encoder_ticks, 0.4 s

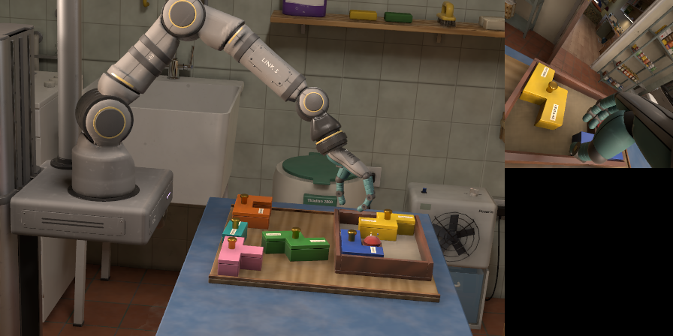R joints -27 32 -30 99 -7 22 40, 580 -15 100, -1 2 -100, 88 -47 -2, 33, tips 13 16 104, 18 63 105, 3 62 105. Torso joints 574. Base. Camera 495 -1647 657, -7 95 -29, 99 9 6
1741,2409,1704,3169,1966,2300,2498,33,13,16,104,18,63,105,3,62,105,574,0,0,2048

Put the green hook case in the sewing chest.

1539,2345,1454,3397,1877,2258,2719,33,13,17,104,18,63,104,3,62,106,574,0,0,2048
